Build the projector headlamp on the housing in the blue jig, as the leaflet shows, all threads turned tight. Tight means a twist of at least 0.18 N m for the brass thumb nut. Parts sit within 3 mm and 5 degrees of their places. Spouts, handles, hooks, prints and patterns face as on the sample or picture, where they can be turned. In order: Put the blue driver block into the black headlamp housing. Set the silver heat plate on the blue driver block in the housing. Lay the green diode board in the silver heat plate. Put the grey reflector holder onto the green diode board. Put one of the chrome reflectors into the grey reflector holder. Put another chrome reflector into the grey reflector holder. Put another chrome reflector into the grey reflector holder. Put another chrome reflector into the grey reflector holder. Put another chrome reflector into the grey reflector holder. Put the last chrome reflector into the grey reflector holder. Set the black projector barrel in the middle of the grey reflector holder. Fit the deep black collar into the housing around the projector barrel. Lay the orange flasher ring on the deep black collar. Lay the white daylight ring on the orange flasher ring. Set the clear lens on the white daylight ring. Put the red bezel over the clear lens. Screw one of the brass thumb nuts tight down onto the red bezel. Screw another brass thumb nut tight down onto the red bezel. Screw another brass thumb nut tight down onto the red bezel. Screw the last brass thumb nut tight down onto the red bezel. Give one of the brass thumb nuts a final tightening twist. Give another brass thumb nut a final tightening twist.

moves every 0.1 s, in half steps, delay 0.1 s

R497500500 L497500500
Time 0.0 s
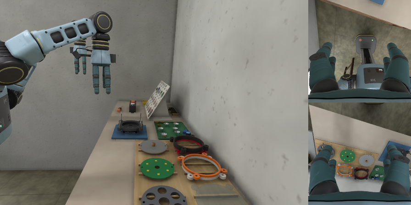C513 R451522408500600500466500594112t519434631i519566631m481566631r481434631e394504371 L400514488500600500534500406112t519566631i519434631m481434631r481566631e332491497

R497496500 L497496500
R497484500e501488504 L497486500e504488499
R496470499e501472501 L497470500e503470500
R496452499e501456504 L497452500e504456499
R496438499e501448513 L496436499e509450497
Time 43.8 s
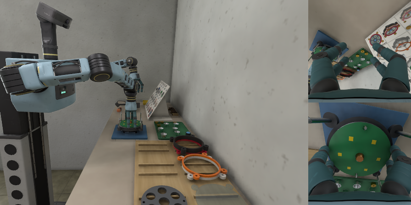C513 R469587494500600500476500597112t518429628i519571628m481572628r481428628e443506426 L471550564519597483566500575053t518535631i519465631m481466631r481534631e388516589

Rt499505502i500491503m500492503r500508503
Rt500501500i500501500m500501500r500501500
Rt500498499i500502499m500502499r500498499
Rt500496497i500504497m500504497r500496497
Rt500492495i500507495m500507495r500492495
Rt500492495i500507495m500507495r500492495
Rr500495496
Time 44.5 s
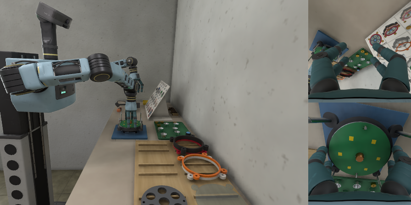C513 R469587494500600500476500597112t519423624i519576625m481577624r481423624e443506426 L471550564519597483566500575053t518535631i519465631m481466631r481534631e388516589

Rm500502498r500498498
R497488497
R497466497
R497436497
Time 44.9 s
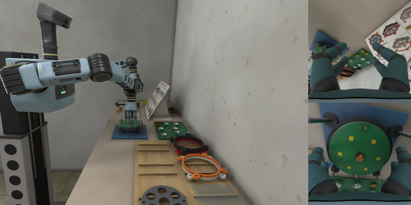C513 R469587494500600500476500597112t519419622i519580622m481580622r481420622e443506426 L471550564519597483566500575053t518535631i519465631m481466631r481534631e388516589

R499406496
R503398480500496500500t500513508i500489508m500489508r500511508
R511408451500486500500
R520432420500478500500t500513507i500488507m500489507r500511507
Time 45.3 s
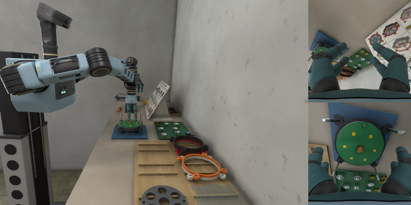C513 R469575493500600500476500597112t519421623i519579623m481579623r481421623e443499423 L471550564519597483566500575053t518535631i519465631m481466631r481534631e388516589

R527460396500470500500t500511503i500486504m500487504r500513504e506468414
R531480383499468501500t500510502i500486503m500487503r500513503
R533492376499464501500t500514501
R532496375499464501500t500513500i500487500m500487500r500513500
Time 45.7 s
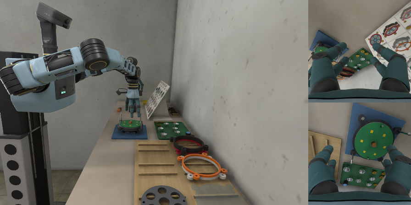C513 R474566479501600501463500593108t519438631i519563631m481564631r481437631e443493410 L471550564519597483566500575053t518535631i519465631m481466631r481534631e388516589

R532498375497464500500t500511500i500489500m500488500r500512500
R533500373499464499500t500511500i500489500m500489500r500511500
R533504373499464499500t500512500i500489500m500488500r500511500
R533510373500464500500t500505500i500489500m500488500r500512500
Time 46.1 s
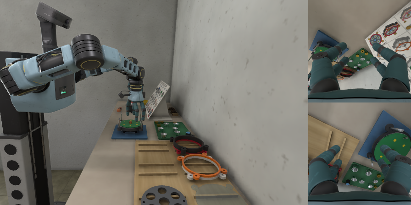C513 R479566460500600500445500584081t519453631i519550631m481550631r481450631e443493394 L471550564519597483566500575053t518535631i519465631m481466631r481534631e388517589

R532514375499464501500t500505500i500496500m500495500
R533520376499464501500i500496500m500495500r500504500
R532522377497466500500t500502500r500501500
R532524377499466499500t500506499i500491499m500491499r500507499
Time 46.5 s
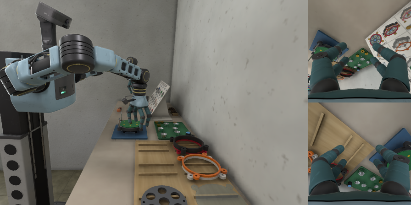C513 R485568440500600501429499571065t519461631i519542631m481541631r481461631e440495380 L471550564519597483566500575053t518535631i519465631m481466631r481534631e388517589

R532526377499464499500t500502500i500498500m500498500r500503500
R532526377500464500500t500506499i500491499m500491499r500510499
R533526376500464500500t500498500i500501500m500502500r500498500e478524452
R532526377499466499500e478520457
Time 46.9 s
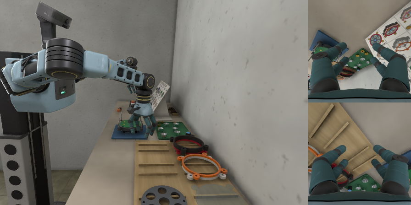C513 R491572421500600501417500556056t519464631i519536631m481536631r481465631e436500369 L471550564519597483566500575053t518535631i519465631m481466631r481534631e388517589

R532526377499466499500
R532526377499464499500
R533526376499464499500
R532526377499464499500i500501500
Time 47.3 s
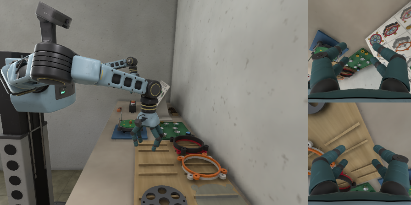C513 R497577399500600501407500537058t519463631i519537631m481537631r481462631e432505360 L471550564519597483566500575053t518535631i519465631m481466631r481534631e387517589

R532526377499464499500
R532526377497464500500
R532526377499466499500
R532526377499466499500
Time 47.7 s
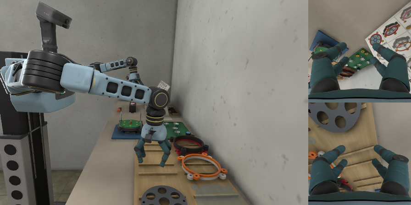C513 R502581383500600501402500520059t519462631i519538631m481538631r481462631e431508358 L471550564519597483566500575053t518535631i519465631m481466631r481534631e387517589

R531526380499466499500
R530522390499468499500
R524518407499472499500
R517514434499480499500
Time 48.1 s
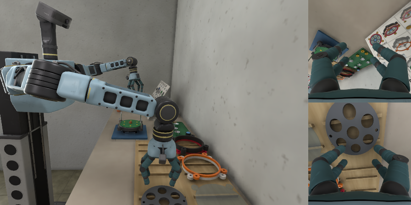C513 R508585364499600501400499501059t519462631i519538631m481538631r481462631e433514359 L471550564519597483566500575053t518535631i519465631m481466631r481534631e387517589

R508508462499488499500
hold
hold
hold
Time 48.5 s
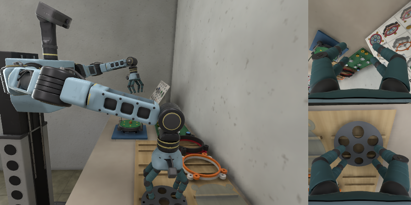C513 R510587355500600500400500492059t519462631i519538631m481538631r481462631e435517361 L471550564519597483566500575053t518535631i519465631m481466631r481534631e387517589

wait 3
R499498501
hold
R497498503
hold
hold
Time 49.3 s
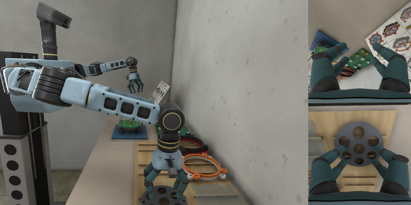C513 R510587355500600500400500492059t519462631i519538631m481538631r481462631e435517362 L471550564519597483566500575053t518535631i519465631m481466631r481534631e387517589

hold
R497512497
R496526496
R496536496
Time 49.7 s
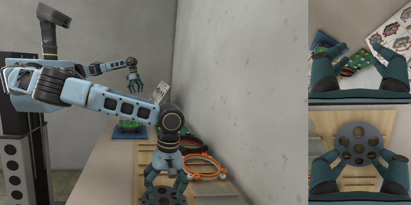C513 R510588355500600500400500492059t519462631i519538631m481538631r481462631e435517362 L471550564519597483566500575053t518535631i519465631m481466631r481534631e387517589

R497536497
R497534500
R497528500t500506500i500494500m500494500r500506500
R497520500t500512500i500488500m500488500r500512500
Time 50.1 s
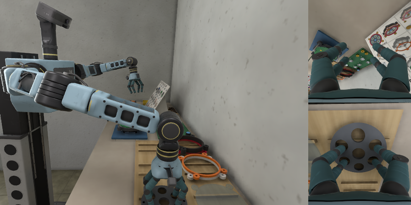C513 R510593355500600500400500492059t519463631i519538631m481538631r481462631e436520362 L471550564519597483566500575053t518535631i519465631m481466631r481534631e387517589

Ri500488500m500488500r500512500
R497504500t500502500i500496500m500496500r500505500
R497500500t500502499i500494498m500493498r500507498
R497486500t500503499i500493498m500491498r500508498
R497470500t500505499i500492498m500490498r500509498
